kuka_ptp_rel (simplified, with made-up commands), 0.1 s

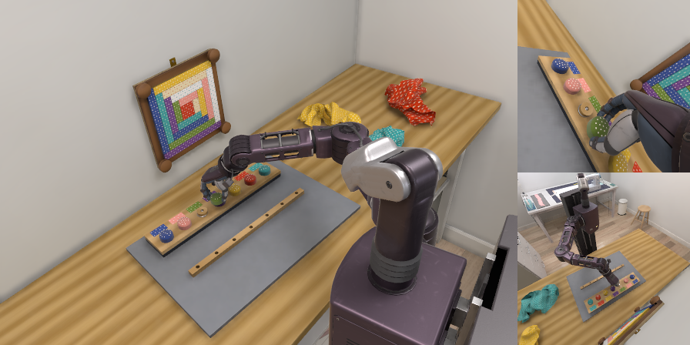R joints 86 51 -89 87 68 -55 33, 608 -232 87, 0 0 -100, 99 16 0, 30, tips 12 18 104, 21 60 105, 5 61 105, -9 35 47, -18 35 43. Torso joints 601. Base. Camera -37 399 881, 47 -62 -63, -83 -55 -9

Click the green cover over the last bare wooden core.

PTP_REL {A1 -0.21, A2 -2.42, A3 0.16, A4 -2.67, A5 -0.05, A6 0.14, A7 -0.26}
GRIP(15.0)
